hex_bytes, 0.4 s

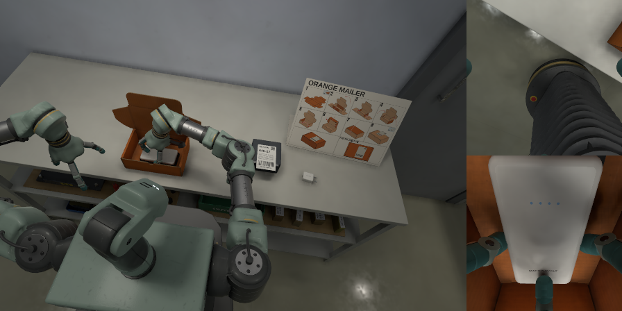R -238 920 596, -30 95 4, -58 -15 -80, 59, tips 0 -45 146, 37 23 147, -21 12 143. L -436 806 452, 0 100 0, 61 0 79, 142, tips 0 83 146, 71 -41 146, -70 -40 146. Base. Camera 1754, 8 84 54, 100 -9 0

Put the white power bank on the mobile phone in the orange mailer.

8067FC7FE80080080088D80071D81E8C28F78377CF81D802800800800800800800000800800800800800800800800800800800800
